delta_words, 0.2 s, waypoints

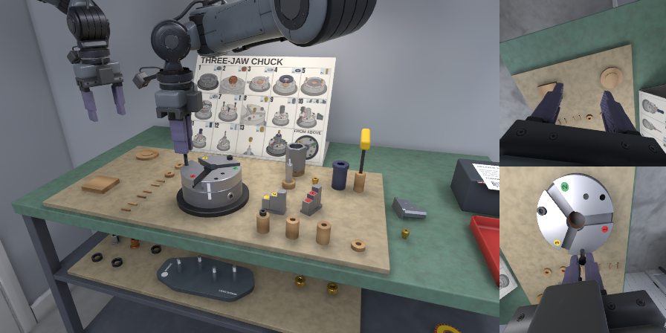R -145 251 635, 0 100 0, -25 0 -97, 12. L -368 222 802, 0 100 0, 69 0 73, 62. Base. Camera 382, -1 43 90, 100 2 0

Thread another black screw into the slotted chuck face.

R down 4 close 12 B500500500
